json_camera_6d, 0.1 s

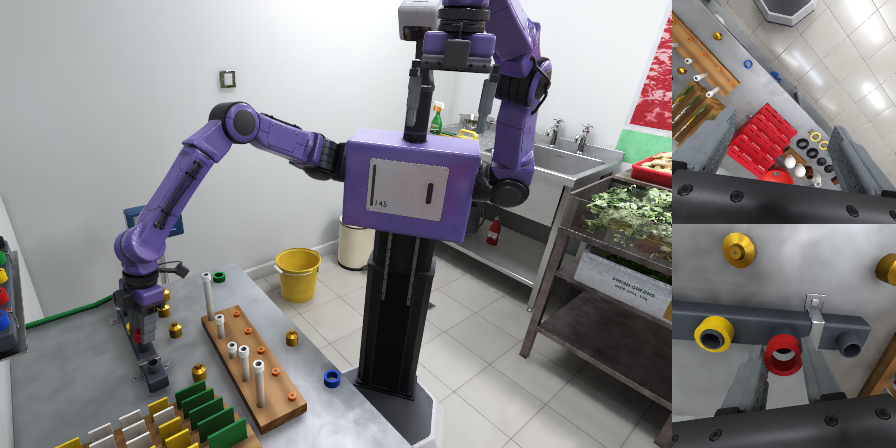R -427 239 876, -14 94 32, 81 30 -51, 35. L 170 -160 615, -4 89 44, 96 16 -23, 94. Base. Camera 704, 4 -89 -44
{"right": {"position": [-0.427, 0.239, 0.876], "rotation": [0.575, -0.188, 0.797, 0.807, 0.295, -0.512], "gripper": 0.035}, "left": {"position": [0.170, -0.160, 0.615], "rotation": [0.276, -0.417, 0.866, 0.960, 0.159, -0.229], "gripper": 0.094}, "base": [0.000, 0.000, 0.000]}

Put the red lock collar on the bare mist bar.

{"right": {"position": [-0.426, 0.246, 0.881], "rotation": [0.563, -0.108, 0.819, 0.806, 0.291, -0.515], "gripper": 0.031}, "left": {"position": [0.171, -0.160, 0.615], "rotation": [0.276, -0.417, 0.866, 0.960, 0.160, -0.229], "gripper": 0.094}, "base": [0.000, 0.000, 0.000]}
